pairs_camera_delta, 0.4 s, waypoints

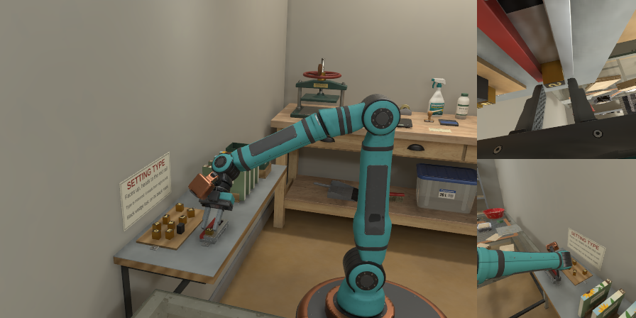R -97 226 1442, -23 87 -43, 95 11 -30, 30. Base. Camera 738, 1 -94 -33

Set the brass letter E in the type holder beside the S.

position x=-26 y=-17 z=-8 rotation rx=-0.1 ry=+21.2 rz=+7.2 | base forward=+0 left=+0 turn_left=+0.0
